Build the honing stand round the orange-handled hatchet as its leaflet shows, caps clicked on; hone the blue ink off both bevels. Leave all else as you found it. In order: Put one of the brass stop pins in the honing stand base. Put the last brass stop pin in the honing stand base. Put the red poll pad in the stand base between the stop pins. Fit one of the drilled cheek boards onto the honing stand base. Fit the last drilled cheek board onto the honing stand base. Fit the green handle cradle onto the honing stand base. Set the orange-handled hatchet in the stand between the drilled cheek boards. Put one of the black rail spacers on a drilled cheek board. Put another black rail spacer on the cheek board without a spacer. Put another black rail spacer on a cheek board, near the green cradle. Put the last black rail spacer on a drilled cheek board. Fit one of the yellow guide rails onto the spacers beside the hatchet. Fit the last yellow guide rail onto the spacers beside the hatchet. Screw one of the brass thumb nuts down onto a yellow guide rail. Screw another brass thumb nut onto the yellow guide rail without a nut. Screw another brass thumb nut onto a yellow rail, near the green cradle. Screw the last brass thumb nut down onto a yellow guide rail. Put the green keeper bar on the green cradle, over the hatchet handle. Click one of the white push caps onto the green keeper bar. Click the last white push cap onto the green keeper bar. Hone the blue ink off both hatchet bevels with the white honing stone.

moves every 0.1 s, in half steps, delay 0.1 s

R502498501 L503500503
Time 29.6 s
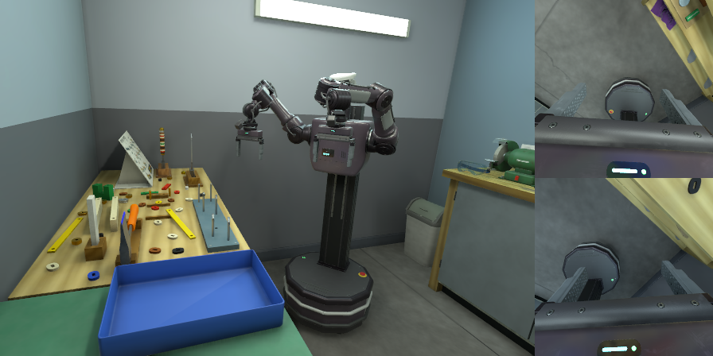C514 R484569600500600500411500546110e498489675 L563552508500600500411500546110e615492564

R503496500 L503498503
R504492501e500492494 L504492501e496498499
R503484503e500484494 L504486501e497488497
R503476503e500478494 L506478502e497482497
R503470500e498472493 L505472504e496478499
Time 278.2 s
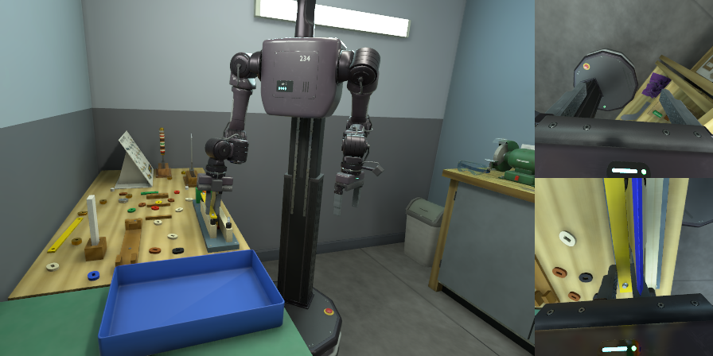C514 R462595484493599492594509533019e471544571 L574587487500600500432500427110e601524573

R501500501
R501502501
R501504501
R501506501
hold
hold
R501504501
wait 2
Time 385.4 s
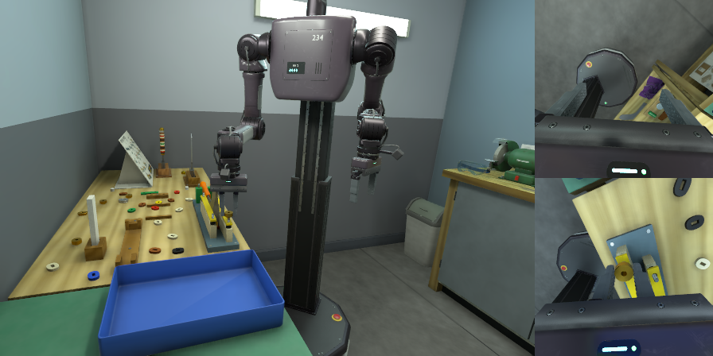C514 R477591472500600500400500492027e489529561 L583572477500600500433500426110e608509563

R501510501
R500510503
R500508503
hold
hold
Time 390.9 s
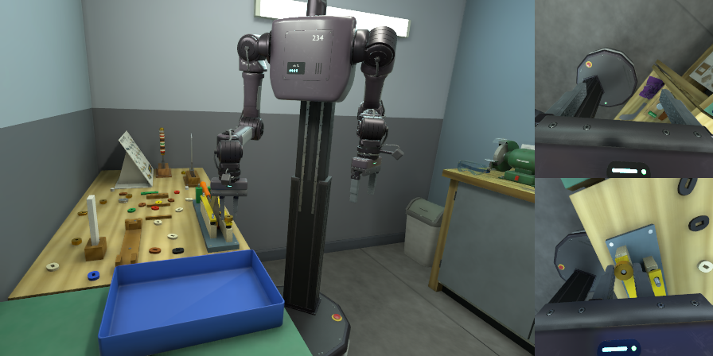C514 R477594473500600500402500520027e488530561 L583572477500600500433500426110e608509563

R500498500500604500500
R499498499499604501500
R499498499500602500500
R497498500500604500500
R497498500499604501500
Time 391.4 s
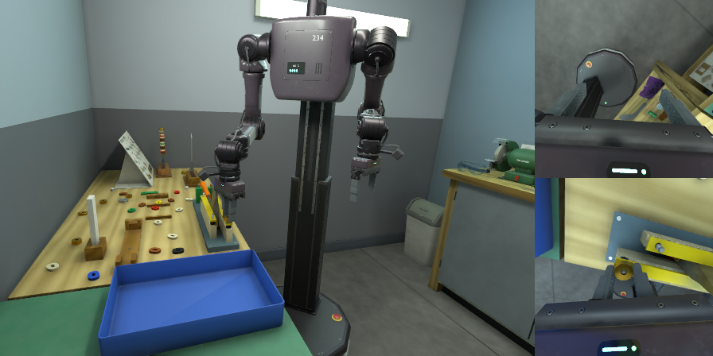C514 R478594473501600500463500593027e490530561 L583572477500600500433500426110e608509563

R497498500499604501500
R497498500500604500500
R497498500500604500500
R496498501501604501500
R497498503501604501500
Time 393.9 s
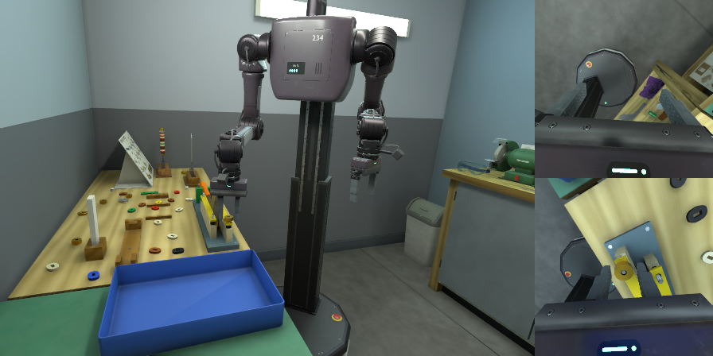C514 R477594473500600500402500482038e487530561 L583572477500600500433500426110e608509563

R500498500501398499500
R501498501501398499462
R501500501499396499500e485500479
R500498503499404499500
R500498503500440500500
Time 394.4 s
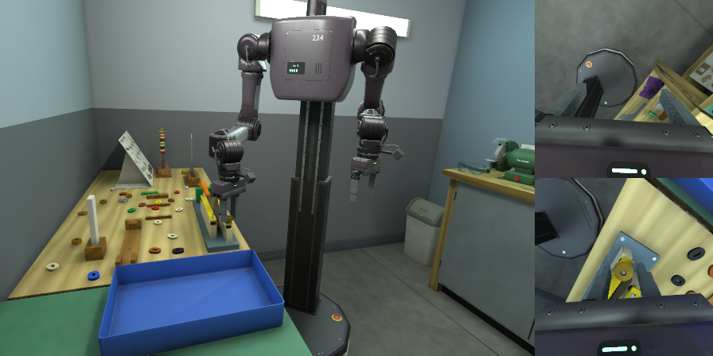C514 R477594473500600500460500408028e484530556 L583572477500600500432500426110e608509563

hold
hold
hold
hold
R501498501500544500500
R501498501500588500500
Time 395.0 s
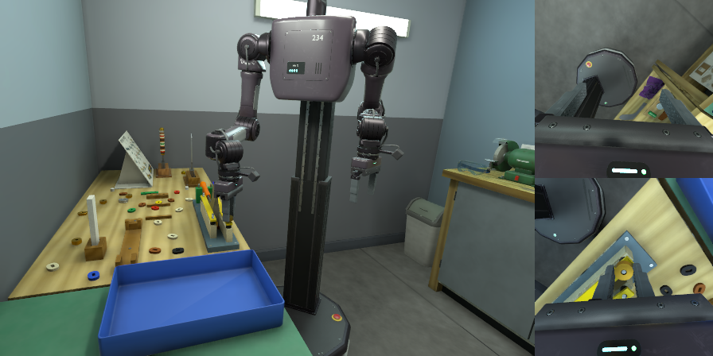C514 R477594473500600500464500407027e484530557 L583572477500600500433500426110e608509563

R501498501500604500500
R500498500500606500500
R500498500500606500500
R500498500500604500500
R500498500500602500500
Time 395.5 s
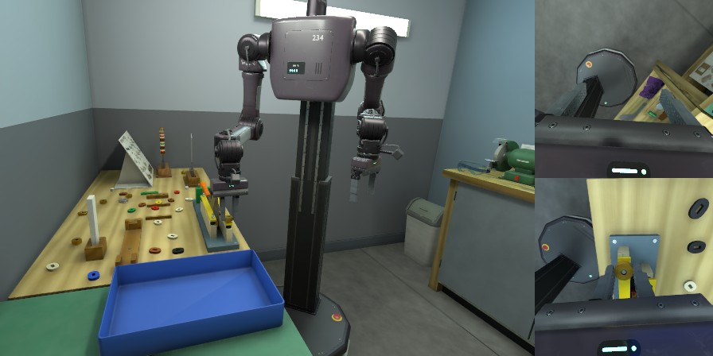C514 R477594473500600500401500489027e488530561 L583572477500600500433500426110e608509563

R500498500500602500500
R500498500500604500500
R500498500500604500500
R500498500500604500500
R499498501500604500500
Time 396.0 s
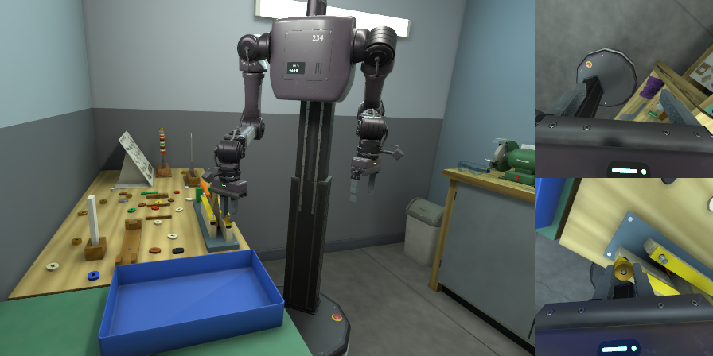C514 R478594473500600500436500577027e489529562 L583572477500600500433500426110e608509563

R499498501500604500500
R499498501500604500500
R499498501500604500500
R499498501500604500500
R499498501500604500500
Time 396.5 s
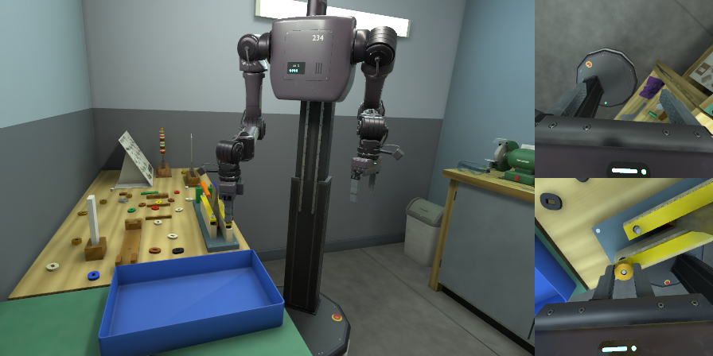C514 R478594473500600500521500598027e491530559 L583572477500600500433500426110e608509563

R499498501500604500500
R499498501500604500500
R499498501500596500511
R499498501500558500500
R499498501500510500500
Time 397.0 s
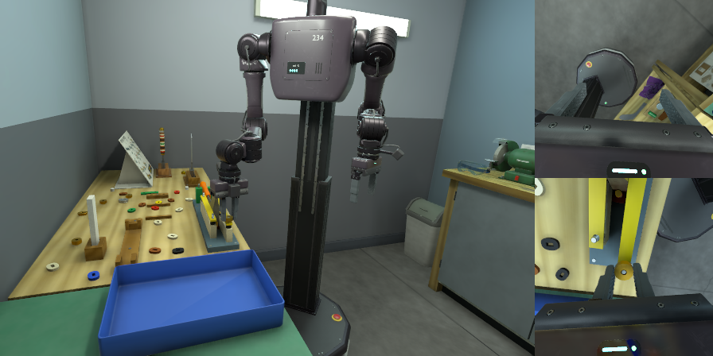C514 R478594472500600500592500540027e493530554 L583572477500600500432500426110e608509563

R499498501500456500500
R500498503500414500500
R501500504500398500500
R500500503500396500500
R500498503500396500500
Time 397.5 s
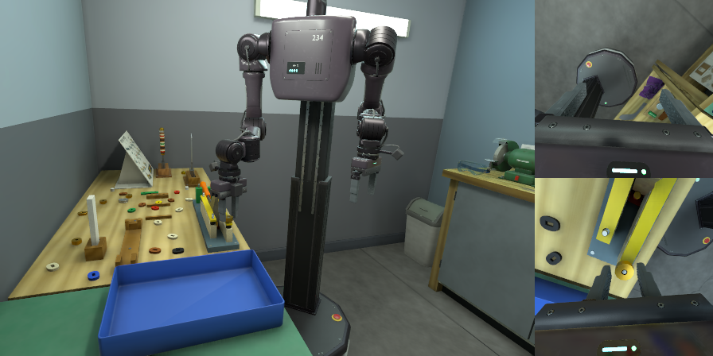C514 R477594473500600500542500591038e491530558 L583572477500600500432500426110e608509563

R501498501500396500500
R501500501500396500500
R500500500500396500500
R501498501501396499500
R500498503501398499500
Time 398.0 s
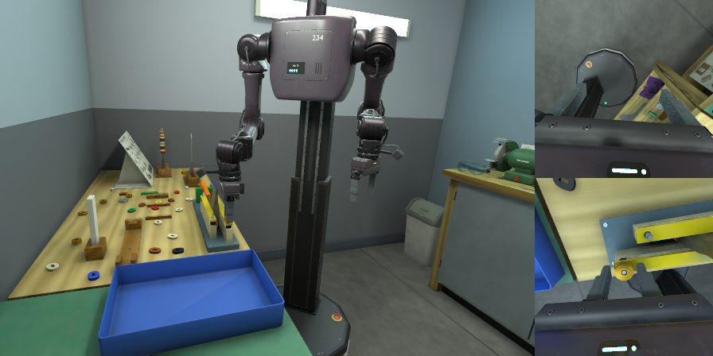C514 R477594472500600500455500589038e489529561 L583572477500600500433500426110e608509563

R500500503499396499500
R500500503499396499500
R501498501500396500500
R501498501500396500500
R501500501500398500500
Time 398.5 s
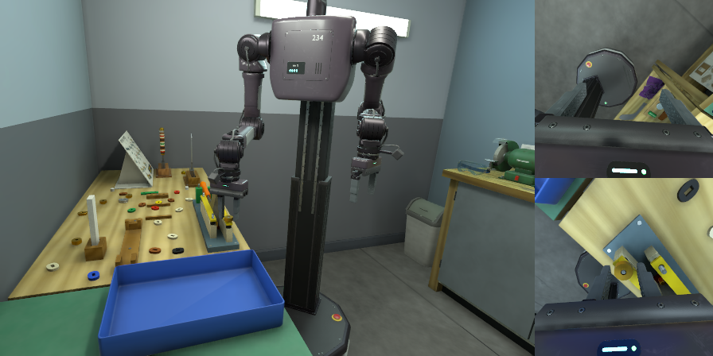C514 R477594473500600500401500510038e488529561 L583572477500600500433500426110e608509563

R501500501500398500500
R499498501500396500500
R500498500499396499462e488500479
R501498501500398500500
R501498501500404500500
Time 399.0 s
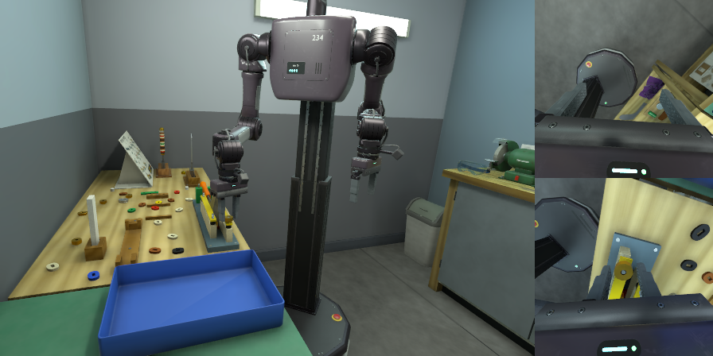C514 R477594472500600500445500416038e485530557 L583572477500600500432500426110e608509563

R501500504501440499500
hold
R501500501500498500500
hold
R501498501
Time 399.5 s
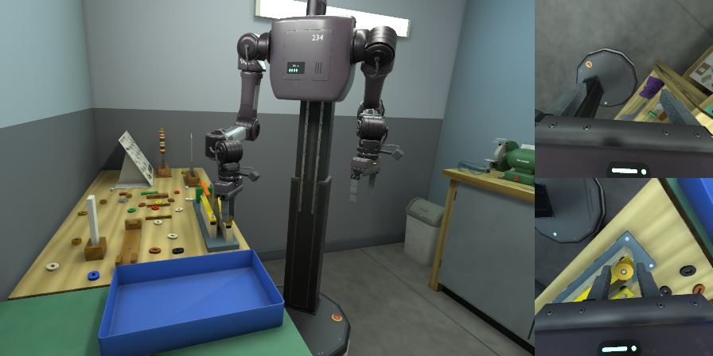C514 R477594473500600500469500405028e484530556 L583572477500600500432500426110e608509563

hold
hold
R501498501500546500500
R501498501500590500500
R501498501500602500500
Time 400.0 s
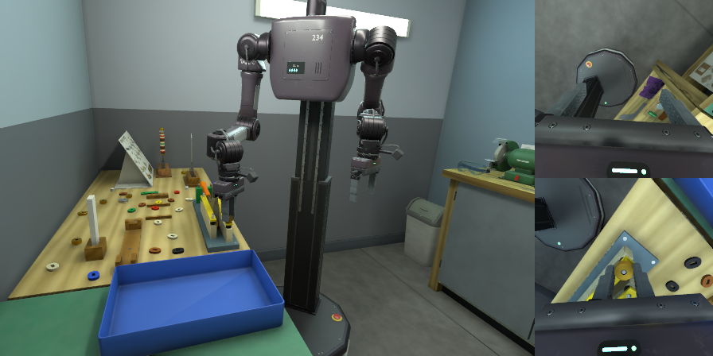C514 R477594473500600500432500426027e485530557 L583572477500600500433500426110e608509563

R500498500500604500500
R500498500500606500500
R500498500500606500500
R500498500500604500500
R500498500500602500500
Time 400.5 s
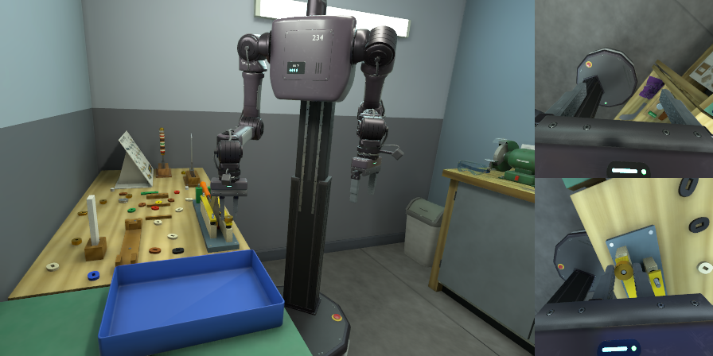C514 R477594473500600500400500508027e488529561 L583572477500600500433500426110e608509563

R500498500500604500500
R500498500500604500500
R499498501500604500500
R499498501500604500500
R499498501501604501500
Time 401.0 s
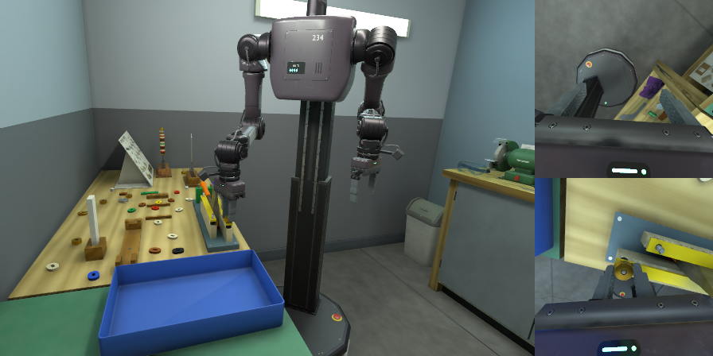C514 R478594473500600500461500592027e490529562 L583572477500600500433500426110e608509563

R499498501501604501500
R499498501500604500500
R499498501500602500500
R499498501500602500500
R499498501500604500500
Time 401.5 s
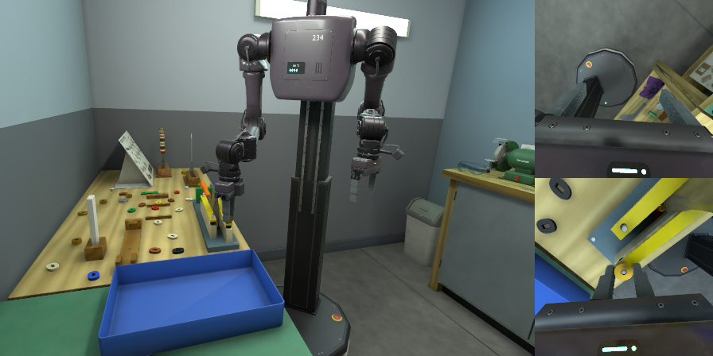C514 R478594473500600500547500588027e491529558 L583572477500600500433500426110e608509563

R499496501500606500500
R499496501500596500511
R499496501500558500500
R499496501500510500500
R499496501500456500500
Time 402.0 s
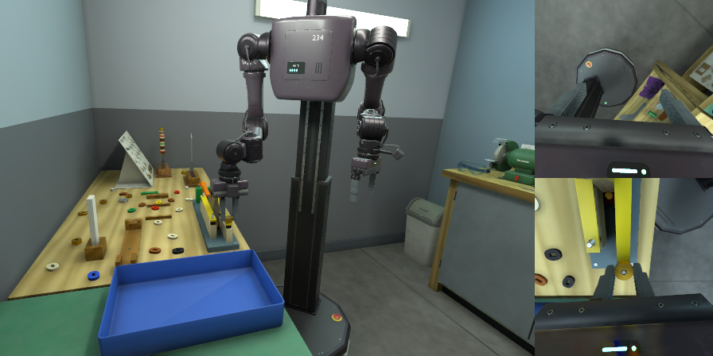C514 R477594472500600500589500546037e493529554 L583572477500600500432500426110e608509563

R499498501500414500500
R500500503500398500500
R500500503500396500500
R503500503500396500500
R503500503500396500500
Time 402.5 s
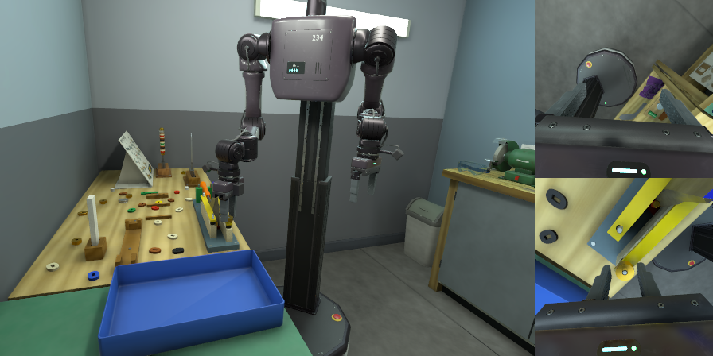C514 R477594472500600500522500598038e490529559 L583572477500600500433500426110e608509563

R500500503500396500500
R499498501501396499500
R501498501501398499500
R501498501499398499500
R501500501499396499500
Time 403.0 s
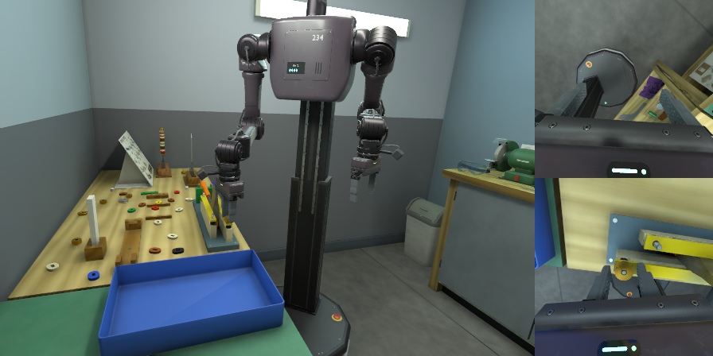C514 R477594473500600500430500572038e489529562 L583572477500600500433500426110e608509563

R501500501500396500500
R500498503500396500500
R500498503500396500500
R500500500500398500500
R501500501500396500500
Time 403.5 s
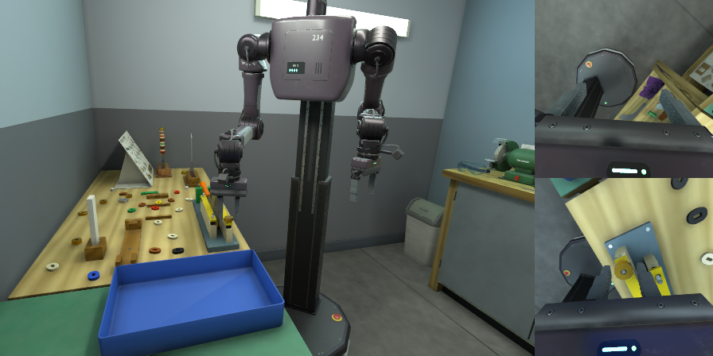C514 R477594473500600500404500471038e487529561 L583572477500600500433500426110e608509563

R501498501499396499500
R501498501499396499462
R501498501500398500500e486502474
R500500503500404500500
R499500501500440500500
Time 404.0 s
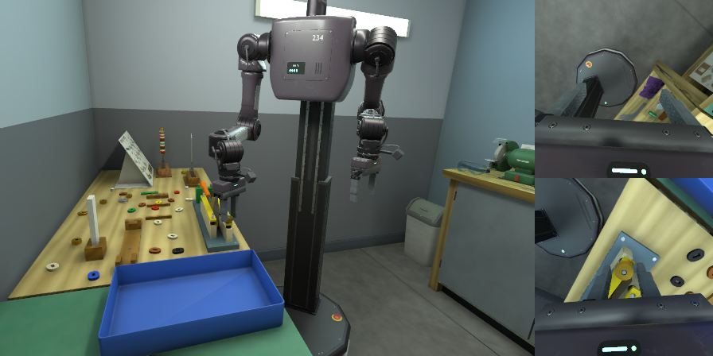C514 R477594473500600500462500408027e484530556 L583572477500600500433500426110e608509563

hold
hold
hold
hold
R499500501500544500500
R499500501500590500500
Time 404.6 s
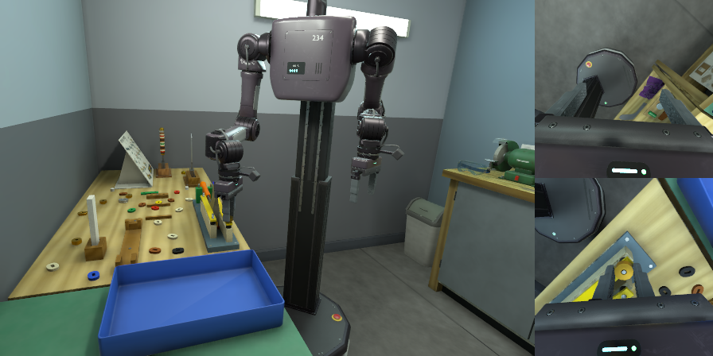C514 R477594473500600500466500406027e484530557 L583572477500600500433500426110e608509563

R499500501500604500500
R499500501500604500500
R499500501501604499500
R499500501501604499500
R499500501500604500500
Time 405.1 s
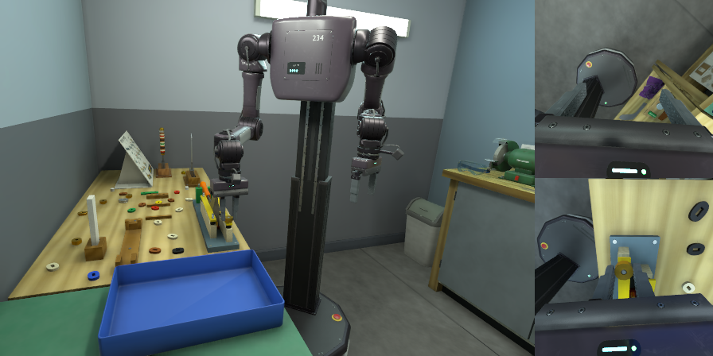C514 R477594473500600500403500477027e488530561 L583572477500600500433500426110e608509563

R499500501500604500500
R499498501500604500500
R499498501500604500500
R499498501500604500500
R499498501500604500500
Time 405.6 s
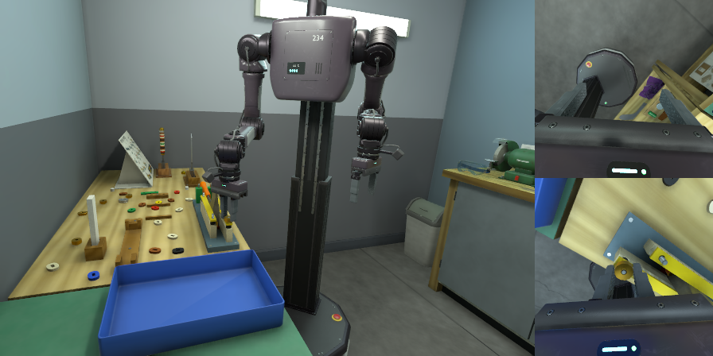C514 R477594473500600500428500569027e489530562 L583572477500600500433500426110e608509563

R499498501500604500500
R499498501500604500500
R499498501500604500500
R499498501500604500500
R499498501500602500500
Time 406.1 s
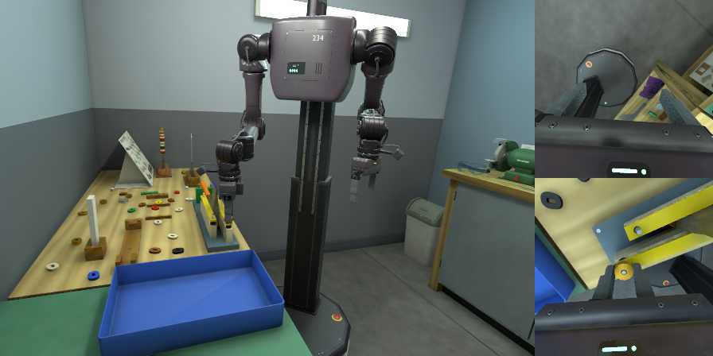C514 R477594473500600500529500596027e491530559 L583572477500600500433500426110e608509563

R499498501500602500500
R499498501500604500500
R499498501500598500511
R499498501500558500500
R499498501500510500500
